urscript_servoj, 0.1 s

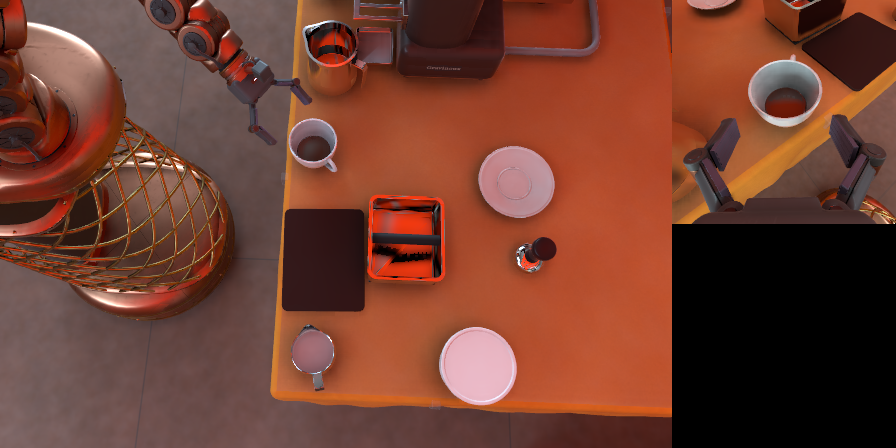R joints -30 11 -31 36 68 -2 36, 546 32 71, 68 -47 -56, -57 -82 0, 96. Torso joints 592. Camera 648 -432 1024, -1 27 -96, 100 4 0
servoj([-0.5189, 0.1978, -0.5480, 0.6319, 1.1928, -0.0383, 0.6363])
rq_move(0)
set_torso([0.592])

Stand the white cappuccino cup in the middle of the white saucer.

servoj([-0.5060, 0.1994, -0.5401, 0.6306, 1.1839, -0.0444, 0.6308])
